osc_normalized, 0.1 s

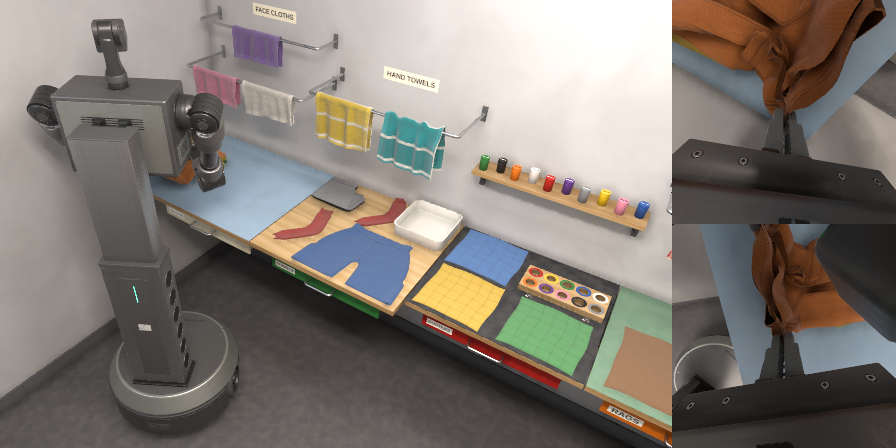R 484 41 891, 34 13 -93, 85 -47 24, 4. L 556 163 890, 27 9 -96, -92 30 -24, 5. Base. Camera -1497 -747 2112, 80 3 -60, 5 -100 3

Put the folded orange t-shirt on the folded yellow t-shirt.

[0.035, -0.024, 0.035, -0.016, -0.010, 0.018, 0.89, 0.023, -0.022, 0.037, -0.004, -0.024, 0.013, 1.00, 0.000, 0.000, 0.000]
